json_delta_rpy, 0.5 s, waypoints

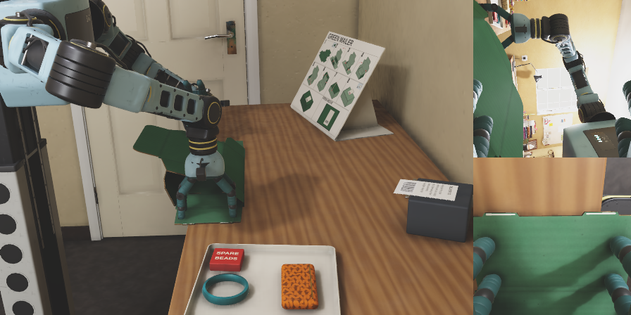R 409 -222 17, 0 0 -100, -100 -1 0, 95, tips 18 -55 132, 19 56 132, -19 56 132, -19 -55 132. L 352 138 151, 1 -98 18, -1 18 98, 112, tips 18 66 131, 19 -66 131, -19 -63 133, -19 66 131. Base. Camera 530 -1318 534, -4 94 -34, 100 3 -5

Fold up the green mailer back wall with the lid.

{"right": {"position": {"x": -0.3, "y": -0.6, "z": -9.6}, "rotation": {"roll": 0.0, "pitch": 0.1, "yaw": -0.3}, "thumb": {"thumb_x": 0.0, "thumb_y": -1.4, "thumb_z": -0.3}, "index": {"index_x": 0.0, "index_y": -1.4, "index_z": 0.7}, "middle": {"middle_x": 0.0, "middle_y": -1.6, "middle_z": 0.8}, "ring": {"ring_x": 0.0, "ring_y": 0.4, "ring_z": 0.8}}, "left": {"position": {"x": -1.9, "y": -0.7, "z": -5.9}, "rotation": {"roll": 0.1, "pitch": 0.2, "yaw": -0.1}, "index": {"index_x": 0.0, "index_y": -0.4, "index_z": 0.5}, "middle": {"middle_x": 0.0, "middle_y": -9.0, "middle_z": -4.5}, "ring": {"ring_x": 0.0, "ring_y": -0.8, "ring_z": -0.1}}, "base": {"forward": -0.1, "left": 0.0, "turn_left": 0.0}}
